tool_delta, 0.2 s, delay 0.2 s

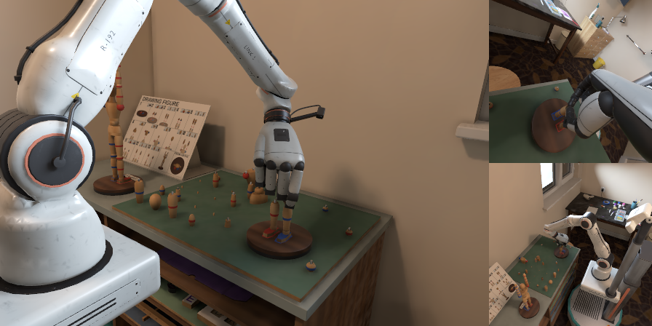R 109 323 743, 1 100 -1, 2 -1 -100, 0, tips 24 56 155, 26 75 157, 9 63 90, -14 60 81, -31 59 73. Base. Camera 435, 1 29 96, 100 -4 0

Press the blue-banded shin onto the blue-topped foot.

R499501512500500500500t505525485i505476484m500501499r500501499l501500500 B500500500
